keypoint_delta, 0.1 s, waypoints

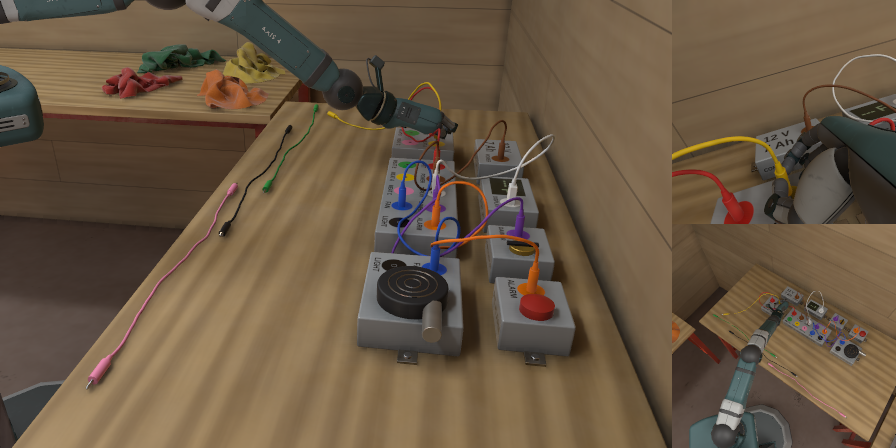R 212 410 1200, 50 57 65, 79 0 -61, 1, tips 18 36 106, 19 58 108, 7 45 63. Base. Camera 481, 0 46 89, 100 0 0

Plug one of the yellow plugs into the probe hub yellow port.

R500503500504501497497501503t501509496i500492496m500499501 B499500500
